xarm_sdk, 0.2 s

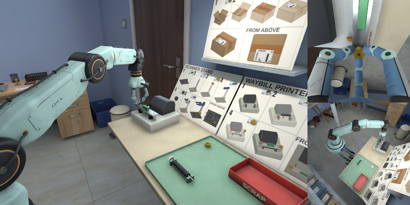R 597 289 106, -1 -1 -100, -84 54 0, 20, tips 0 -18 146, 15 9 146, -16 9 146. Base. Camera 32 -499 488, 60 70 -37, 75 -67 -5
arm.set_servo_cartesian([596.9, 288.8, 105.5, 180.0, -0.5, -122.4])
arm.set_gripper_position(117)
arm.move_thumb(0.0, -17.8, 146.1)
arm.move_index(15.3, 8.8, 146.0)
arm.move_middle(-15.5, 8.7, 145.8)
base.move(0.0, 0.0, 0.0)

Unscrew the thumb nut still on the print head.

arm.set_servo_cartesian([596.9, 288.8, 106.2, 180.0, -0.5, -94.9])
arm.set_gripper_position(28)
arm.move_thumb(0.0, -12.4, 144.1)
arm.move_index(8.8, 4.8, 143.5)
arm.move_middle(-9.1, 5.2, 143.3)
